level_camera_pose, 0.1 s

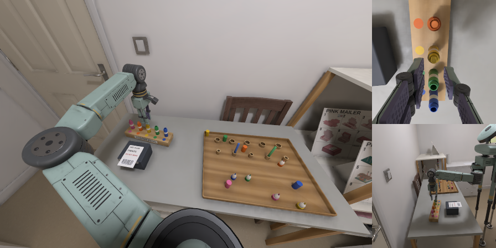R -214 435 523, 0 100 0, 28 0 96, 28. Base. Camera 581, 0 67 74, 100 0 0
R447609381500600500528500596028 B500500500

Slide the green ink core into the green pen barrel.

R458604378500600500528500596028
